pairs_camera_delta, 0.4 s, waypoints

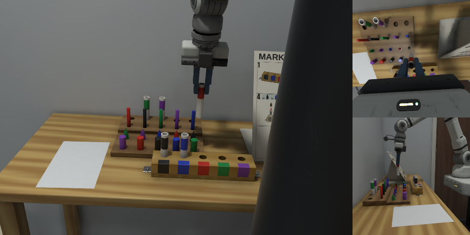R 65 -75 825, -4 85 53, 100 4 0, 17. Base. Camera 463, 4 -90 -43

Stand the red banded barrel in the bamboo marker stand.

position x=+6 y=+57 z=-78 rotation rx=-0.3 ry=+0.4 rz=+0.2 grip=-17
